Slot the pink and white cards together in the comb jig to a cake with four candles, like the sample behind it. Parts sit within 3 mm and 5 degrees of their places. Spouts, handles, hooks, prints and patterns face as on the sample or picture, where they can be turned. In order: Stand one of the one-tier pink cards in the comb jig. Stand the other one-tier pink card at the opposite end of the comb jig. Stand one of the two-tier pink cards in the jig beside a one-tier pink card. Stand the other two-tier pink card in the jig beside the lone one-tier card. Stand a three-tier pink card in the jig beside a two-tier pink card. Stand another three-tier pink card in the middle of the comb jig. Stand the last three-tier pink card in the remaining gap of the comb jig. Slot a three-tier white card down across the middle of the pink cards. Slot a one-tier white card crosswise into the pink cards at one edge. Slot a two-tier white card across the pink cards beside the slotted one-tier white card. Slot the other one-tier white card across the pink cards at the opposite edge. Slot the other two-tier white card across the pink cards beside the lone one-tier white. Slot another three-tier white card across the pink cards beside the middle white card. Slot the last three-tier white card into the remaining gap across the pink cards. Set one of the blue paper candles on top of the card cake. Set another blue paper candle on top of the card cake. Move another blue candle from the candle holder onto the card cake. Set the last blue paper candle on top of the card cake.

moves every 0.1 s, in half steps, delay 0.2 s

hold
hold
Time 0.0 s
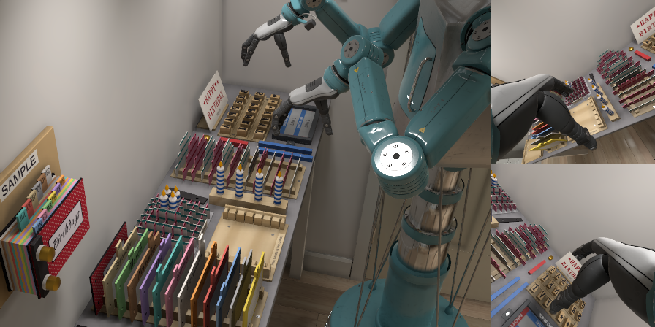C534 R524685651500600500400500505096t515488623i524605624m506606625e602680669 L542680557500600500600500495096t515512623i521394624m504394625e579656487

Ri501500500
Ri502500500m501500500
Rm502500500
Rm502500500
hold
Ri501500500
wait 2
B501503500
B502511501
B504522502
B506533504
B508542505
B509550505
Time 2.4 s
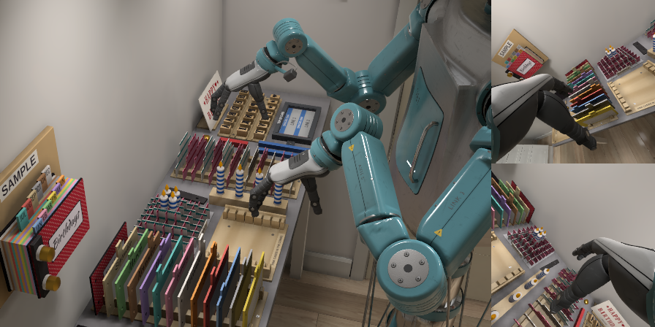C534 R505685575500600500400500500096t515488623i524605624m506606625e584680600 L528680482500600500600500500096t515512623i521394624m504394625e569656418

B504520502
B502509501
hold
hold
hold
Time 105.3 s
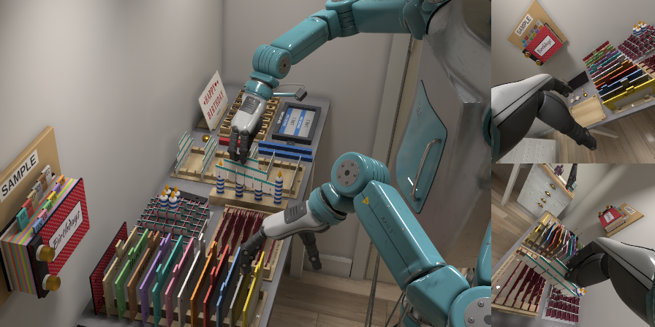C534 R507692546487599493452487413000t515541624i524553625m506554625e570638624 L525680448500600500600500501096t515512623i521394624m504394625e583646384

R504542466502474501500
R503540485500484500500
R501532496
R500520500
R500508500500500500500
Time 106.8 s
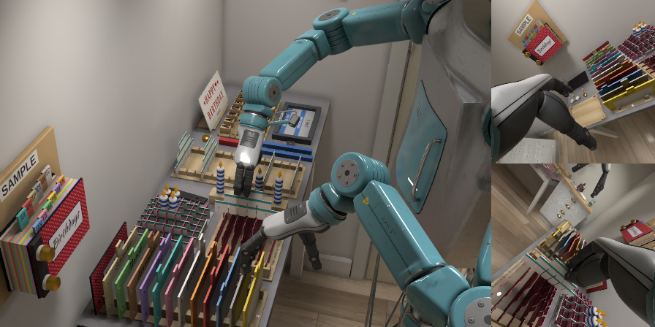C534 R509706533489599492474490404000t515541624i524553625m506554625e563645614 L525680448500600500600500501096t515512623i521394624m504394625e583646384

hold
R500502500
R500506500
R500510500
R500510500
R500510500
R500510500
R500510500
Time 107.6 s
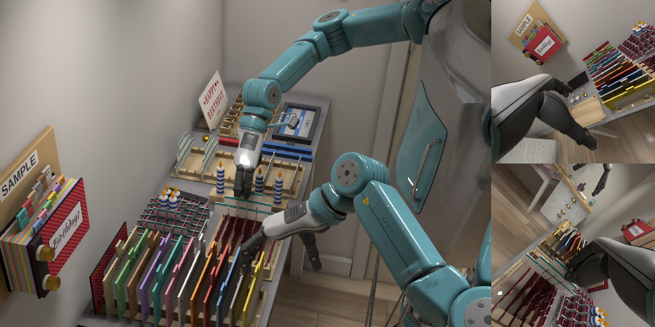C534 R509708533489599492474490404000t515541624i524553625m506554625e563646614 L525680448500600500600500501096t515512623i521394624m504394625e583646384

R500512500
R500512500
R500512500
R500512500
R500512500
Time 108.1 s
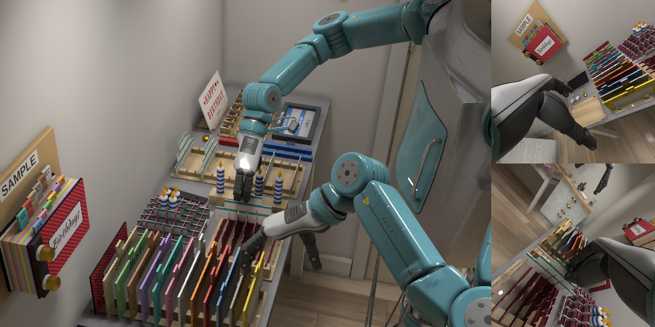C534 R509710533489599492474489404000t515541624i524553625m506554625e563647613 L525680448500600500600500501096t515512623i521394624m504394625e583646384

R500512500
R500512500
R500512500
R500512500
R500512500
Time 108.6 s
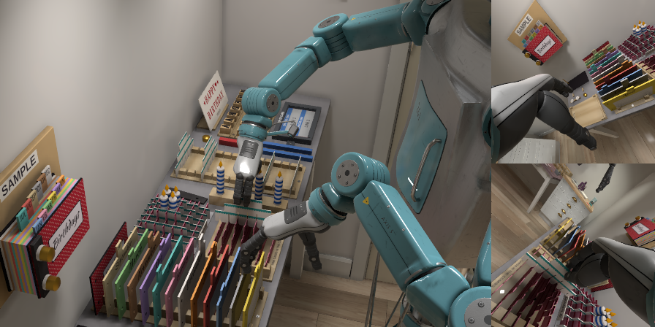C534 R509713533489599492474490404000t515541624i524553625m506554625e563648612 L525680448500600500600500501096t515512623i521394624m504394625e583646384

R500512500
R500510500
hold
hold
hold
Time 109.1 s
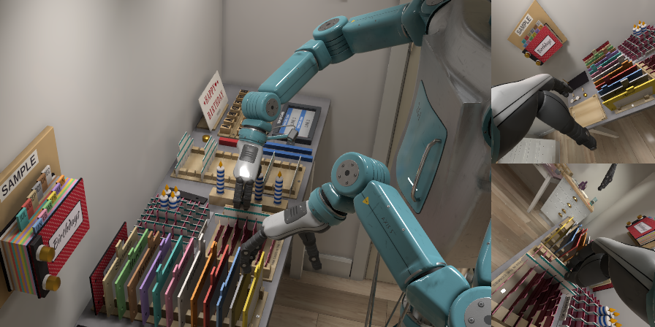C534 R509716533489599492474489404000t515541624i524553625m506554625e563650612 L525680448500600500600500501096t515512623i521394624m504394625e583646384

hold
hold
hold
R499504502
R499508502
R500512500
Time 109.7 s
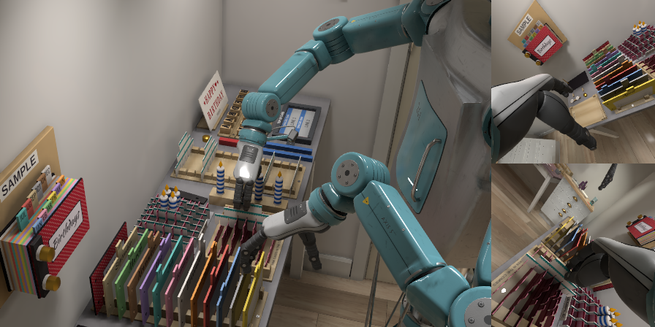C534 R509716533489599492474490404000t515541624i524553625m506554625e563650611 L525680448500600500600500501096t515512623i521394624m504394625e583646384

R500512500
R500512500
R500512500
R500514500
R501514498
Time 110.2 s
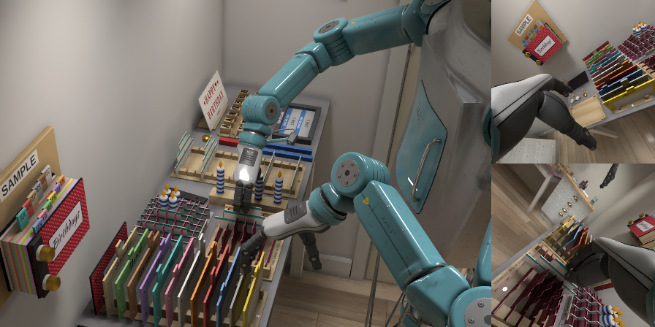C534 R509718533489599492474490404000t515541624i524553625m506554625e563651611 L525680448500600500600500501096t515512623i521394624m504394625e583646384

R501512498
R500512500
R500512500
R500512500
hold
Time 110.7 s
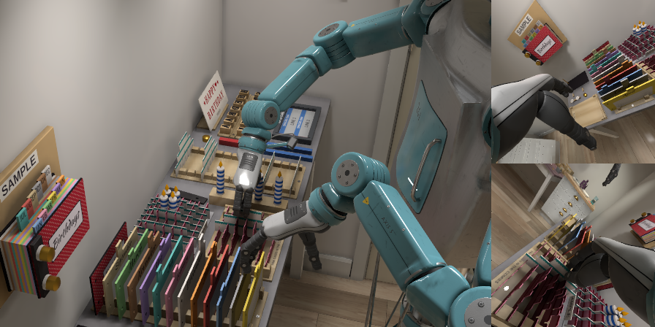C534 R509721533489599492474489404000t515541624i524553625m506554625e564652610 L525680448500600500600500501096t515512623i521394624m504394625e583646384

hold
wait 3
R500500500
hold
hold
hold
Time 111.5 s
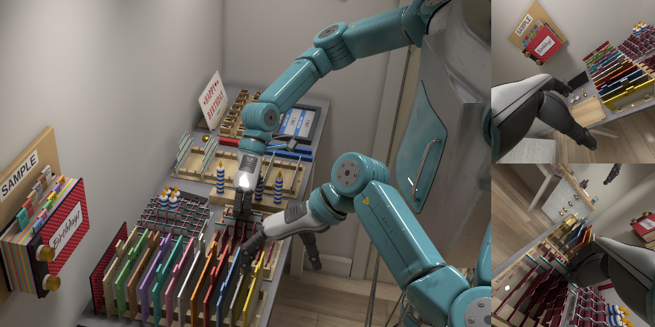C534 R509723533489599492474490404000t515541624i524553625m506554625e564653609 L525680448500600500600500501096t515512623i521394624m504394625e583646384

Rt502507498
Rt501503499i499498499m500498499
Rt500499500i500501500m500501500
hold
Rt500499500i500502500m500502500
Rt500498500i500503500m500503500
Rt500495500i500506500m500505500
Rt500494500i500506500
Ri500504500
hold
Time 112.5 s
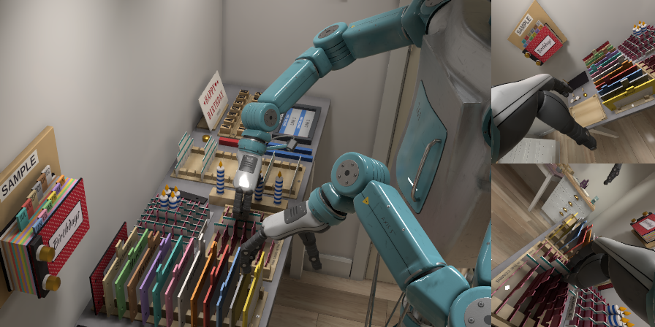C534 R509723533489599492474490404003t515538624i524556625m506557625e564653609 L525680448500600500600500501096t515512623i521394624m504394625e583646384

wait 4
R498500499
hold
hold
hold
R502494501498498496500
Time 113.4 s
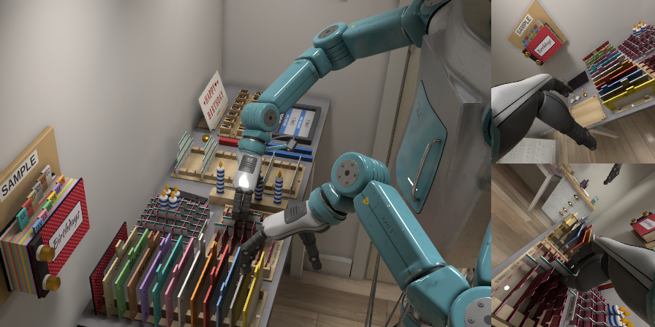C534 R509723533489599492474490404012t515533624i524561625m506560625e564653609 L525680448500600500600500501096t515512623i521394624m504394625e583646384

R500486500495498494500
R497476498493498493500
R496472492491498491500
R495482487493498493500
R496496485495498494500
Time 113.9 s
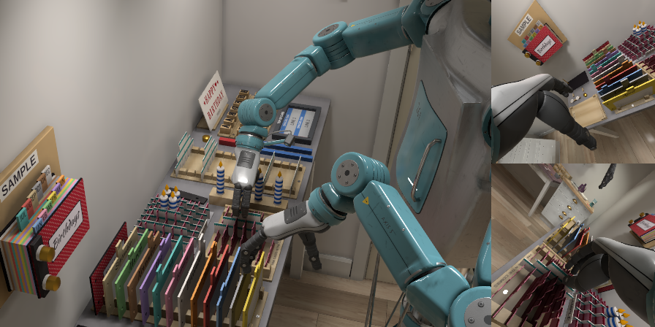C534 R509720532492599489475487404013t515533624i524561625m506560625e563652609 L525680448500600500600500501096t515512623i521394624m504394625e583646384

R497502490
R500502497498500499500
R500500500
hold
hold
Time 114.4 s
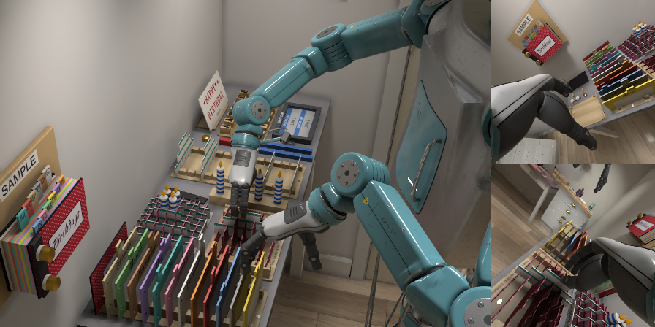C534 R508718530497599485476484404013t515533624i524561625m506560625e562653607 L525680448500600500600500501096t515512623i521394624m504394625e583646384

R500502500
R500506500
R500510500
R498510499
R498512499t501499500
R498512499
R500512500
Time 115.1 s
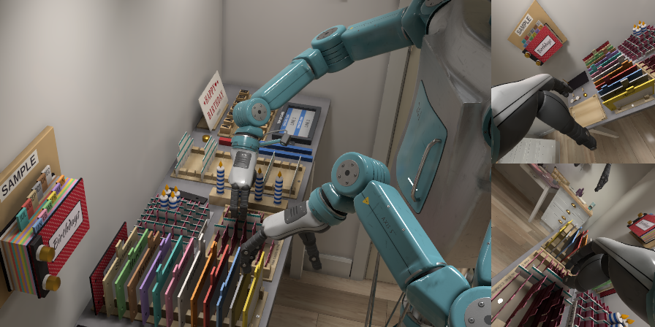C534 R508719530497599485476484404012t515533624i524561625m506560625e562654607 L525680448500600500600500501096t515512623i521394624m504394625e583646384

R500512500t500499501
R500514500
R500514500t499499501
R500510500
hold
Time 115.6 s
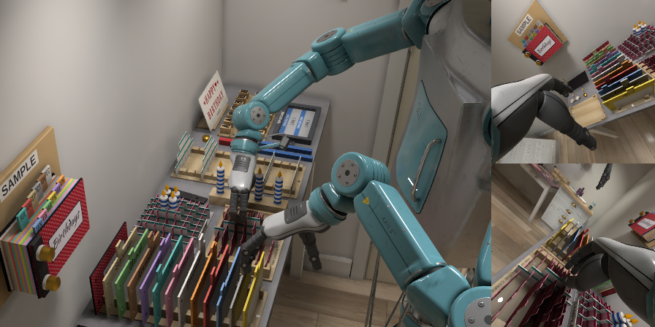C534 R508722530497599485476484404013t516533624i524561625m506560625e562655606 L525680448500600500600500501096t515512623i521394624m504394625e583646384

hold
R500496500500502500500t499502499
R499484502500504500500t500506498i499498499m500498499
R501466506500510500500t500510497i499496499m500497499
R506452512500518500500t501509498i499496499m500496499
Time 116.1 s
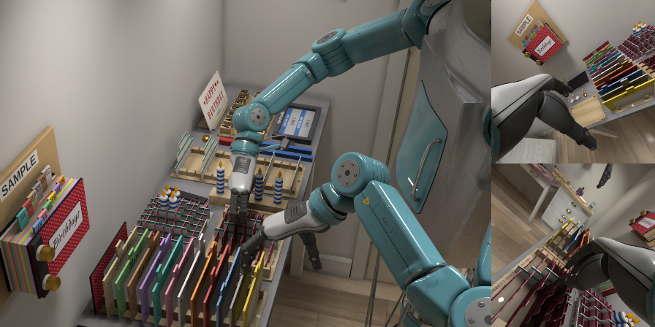C534 R508722530497599485475484404012t516533625i524561625m506560625e563655606 L525680448500600500600500501096t515512623i521394624m504394625e583646384

R517448532500526500500t499496501i500501501m500500501
R526450553500532500500t499495502
R536466570500536500500t500499500i500499500m500499500
R542484579500540500500t500497501i501499500m500500501
R543496585500540500500
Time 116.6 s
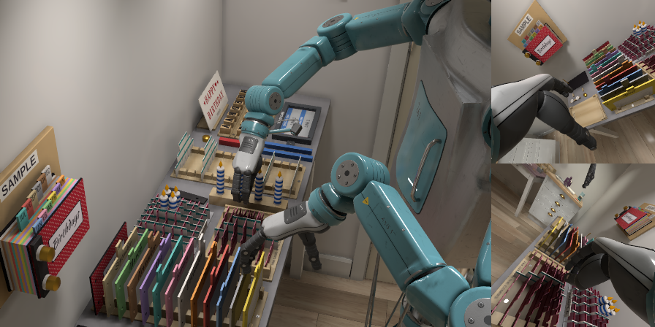C534 R511711536494599486458485411006t515538623i523559625m506558625e568648617 L525680448500600500600500501096t515512623i521394624m504394625e583646384

R543498587500540497500m500501500
R543500587500540497500
R543502587500540500500
R542502586500538500500
R542500586501538498500
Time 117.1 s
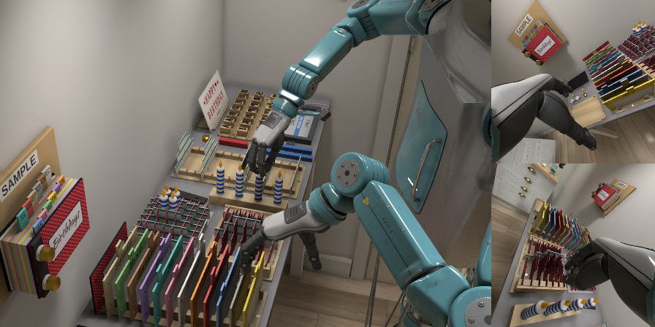C534 R521708556490599489431485429008t515536624i524558625m506558625e588641633 L525680448500600500600500501096t515512623i521394624m504394625e583646384

R542500586501540498500
R543502587500540500500
R542502586500540500500
R543504585500540500500
R541510583500540500500
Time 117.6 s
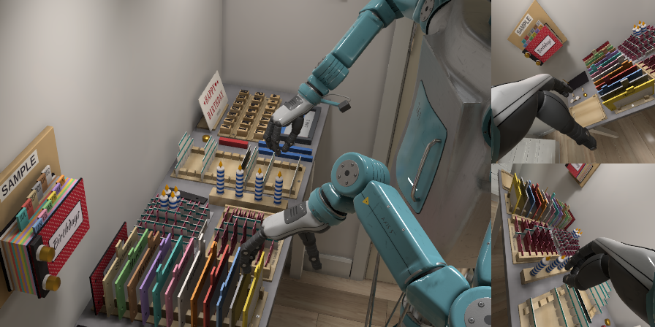C534 R533709582487599494409486461008t515536624i524558625m506558625e605628640 L525680448500600500600500501096t515512623i521394624m504394625e583646384

R541520583500540500500
R539536579501540498500
R535550572501540498500
R526564553500538500500
R516572536500536500500
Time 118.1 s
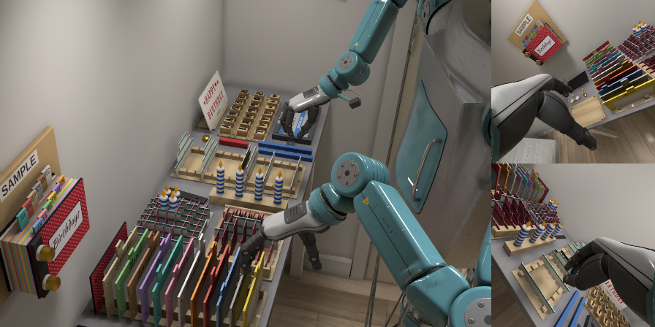C534 R544713604486599499401486495008t515535624i524558625m506558625e609615642 L525680448500600500600500501096t515512623i521394624m504394625e583646384

R509568519501528498500
R505558506503522500500
R502542501e494544491
R500528500500504500500
R497512500
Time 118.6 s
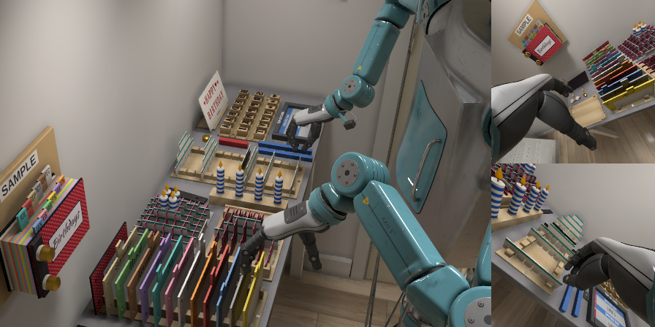C534 R548730613487599503404486523008t515535624i524558625m506558625e609630640 L525680448500600500600500501096t515512623i521394624m504394625e583646384

hold
hold
R501504498
R503510500
R503516500
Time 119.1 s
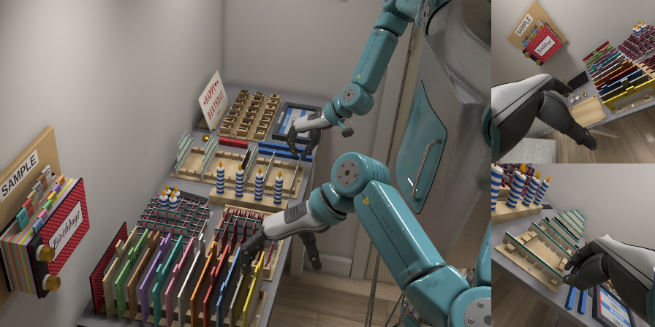C534 R548734613487599504404486525008t515535624i524558625m506558625e609633640 L525680448500600500600500501096t515512623i521394624m504394625e583646384

R503516500
R500516500
R500512500
R500506500
R500502500
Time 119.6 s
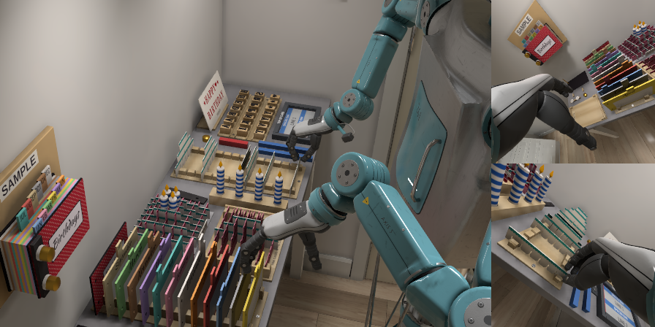C534 R549737613487599503404486525008t515535624i524558625m506558625e609636639 L525680448500600500600500501096t515512623i521394624m504394625e583646384

hold
Rt500505500i500495500m500496500
hold
Rt500505500i499495500m500496500
Rt500505500i499495500m500495500
Rt500502500i499499500m501500500
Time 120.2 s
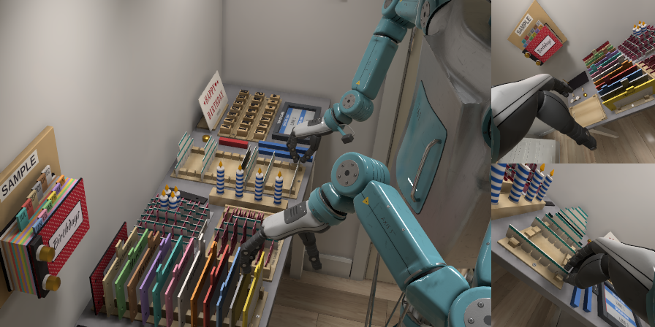C534 R549738613487599504404486525004t515538625i524556626m506556625e609637639 L525680448500600500600500501096t515512623i521394624m504394625e583646384

Rt501506498i499498499m500499499
Rt501510496i499496498m500497498
Rt501510496i499495498m499496498
Rt501510497i499494498m499495498
Rt501510497
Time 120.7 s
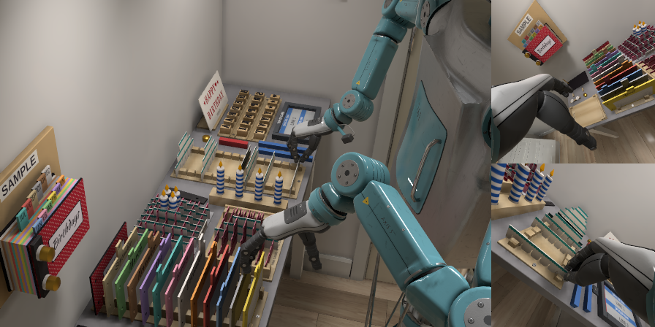C534 R549738613487599503404486525000t515541624i524554626m507554625e609637639 L525680448500600500600500501096t515512623i521394624m504394625e583646384

R500494500
R500486500
R500476500
R500470500
R500474500
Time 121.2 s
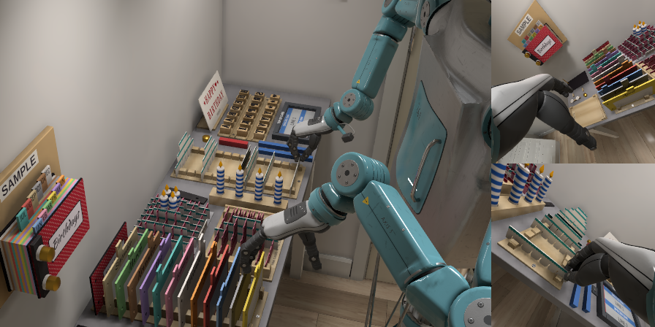C534 R549737613487599503404486525000t515541625i524553626m506554625e609636639 L525680448500600500600500501096t515512623i521394624m504394625e583646384

R500482500
hold
hold
hold
R500490500500498500500
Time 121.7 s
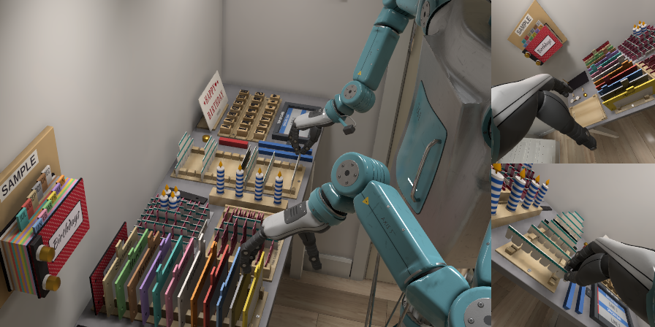C534 R549731613487599504404486525000t515541625i524553626m506554625e609631640 L525680448500600500600500501096t515512623i521394624m504394625e583646384

R500478500500494500500
R498460499500488500500
R497442498500482500500
R494422491501474498500
R488410482501470498500
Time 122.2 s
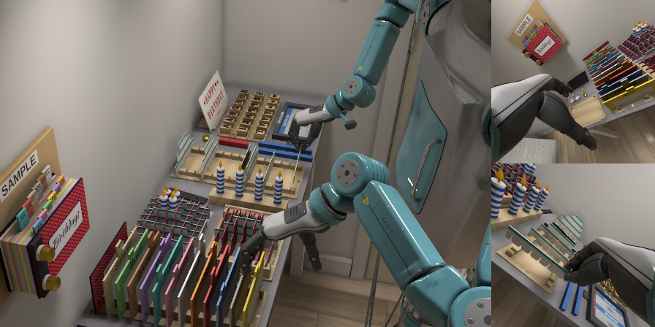C534 R549727613487599503403486521000t515541625i524553626m506554625e609626641 L525680448500600500600500501096t515512623i521394624m504394625e583646384

R475412463500468500500
R463426442500466500500
R452454422500464500500
R445480412500464500500
R441496407500466500500
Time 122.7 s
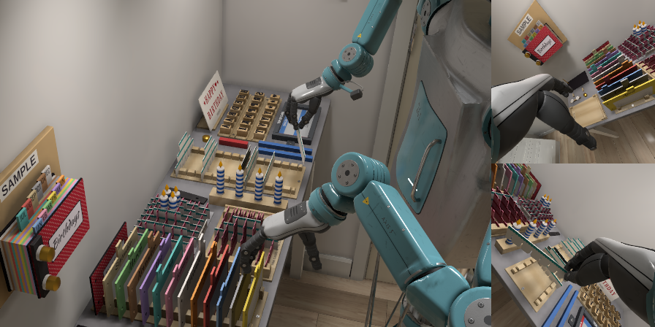C534 R544705605487599500401487494000t515541625i524553626m506554625e609608642 L525680448500600500600500501096t515512623i521394624m504394625e583646384

R440500405500466500500
R440502405500464500500
R441500404500464500500
R441500404500464500500
R441502404501464498500e422570454
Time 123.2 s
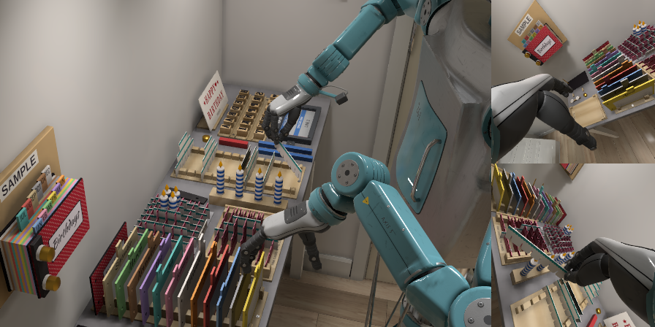C534 R530703583487599497407487466000t515541625i524553626m506554625e604632640 L525680448500600500600500501096t515512623i521394624m504394625e583646384

R441500404501464498500
R441500404502464501500
R442500405502464501500
R442500405500464500500
R441500404500464500500
